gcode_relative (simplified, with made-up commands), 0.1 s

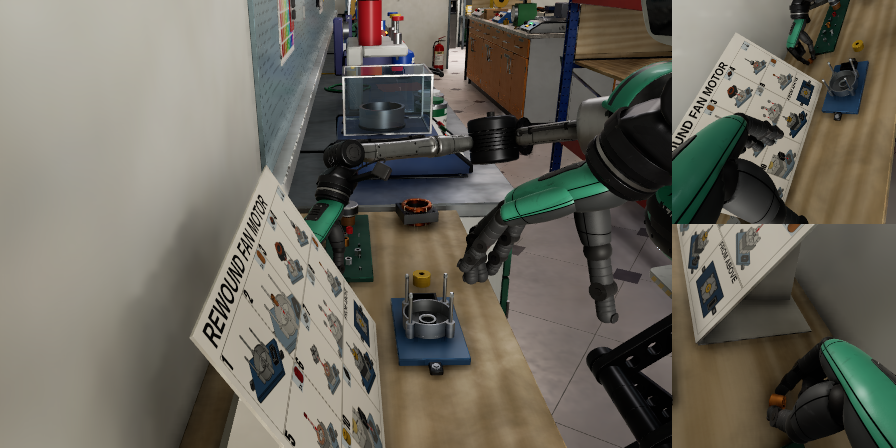R 616 -117 886, -17 15 -97, 68 73 0, 4, tips 16 32 125, 16 59 126, 7 44 67, -10 41 60, -21 40 54. L 400 282 1094, 1 -1 -100, -71 71 -1, 96, tips 15 12 123, 21 -106 124, 4 -106 125, -13 -107 122, -28 -104 102. Base. Camera 573 762 1363, 3 -92 -39, -100 -2 -3

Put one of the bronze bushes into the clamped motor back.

T1 G91 G1 X0.0 Y0.0 Z0.0 A-2.5 B-2.9 C0.9 S0.0
